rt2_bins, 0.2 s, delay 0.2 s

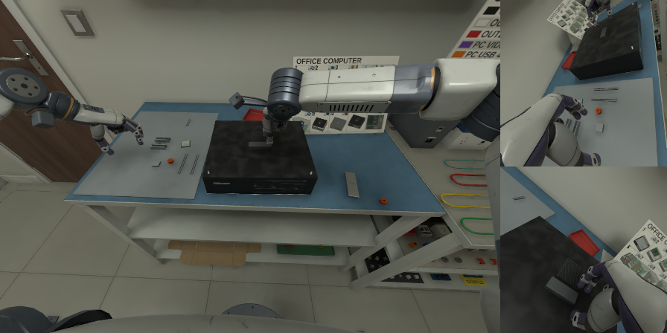R 586 -20 140, -1 0 -100, 100 5 -1, 37, tips 15 21 124, 24 72 126, 7 73 126, -10 40 66, -21 39 60. L 520 413 141, 0 0 -100, -67 74 0, 66, tips 15 -6 124, 24 -88 126, 7 -88 125, -10 -40 66, -22 -39 59. Base. Head 4 48. Camera 129 6 509, 67 5 -74, 7 -100 0

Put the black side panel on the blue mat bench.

0 128 128 128 128 128 128 157 128 128 128 128 128 128 128 128 128 128 128 128 128 128 128 128 128 128 128 128 128 77 128 128 128 128 128 128 128 128 128 128 128 128 128 128 128 128 128 128 128 128
